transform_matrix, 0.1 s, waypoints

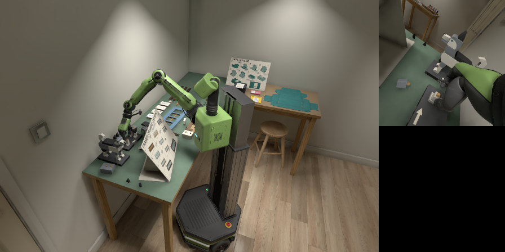R 513 -341 87, -1 2 -100, 69 72 1, 20, tips 16 22 124, 15 71 125, 7 45 66, -10 41 61. Base. Camera 620 999 1072, -33 -76 -57, -92 39 2
matrix: -0.719 0.695 -0.013 0.513 0.695 0.719 0.020 -0.341 0.023 0.005 -1.000 0.087; gripper: 0.020; thumb: 0.016 0.022 0.124; index: 0.015 0.071 0.125; middle: 0.007 0.045 0.066; ring: -0.010 0.041 0.061
base: 0.000 0.000 0.000

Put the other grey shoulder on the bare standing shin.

matrix: -0.719 0.695 -0.013 0.513 0.694 0.719 0.020 -0.341 0.023 0.005 -1.000 0.087; gripper: 0.021; thumb: 0.016 0.021 0.124; middle: 0.007 0.043 0.073; ring: -0.010 0.040 0.065
